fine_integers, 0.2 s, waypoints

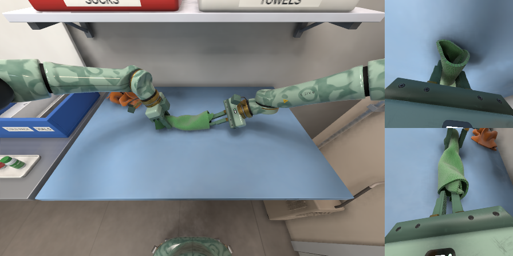R 574 -84 836, 14 79 -60, 87 19 45, 13. L 579 100 820, 0 -35 -94, 100 -1 0, 28. Base. Head 0 50. Camera 206 0 1229, 64 0 -77, 0 -100 0
57440,-8381,83555,-13707,-21317,-11686,1328,57895,9953,81953,20385,20195,-3625,2811,0,0,0,-6,8727

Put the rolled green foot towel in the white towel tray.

57450,-8385,83557,-13695,-21330,-11661,1799,57856,9947,81983,20390,20212,-3610,2619,0,1,0,-6,8719
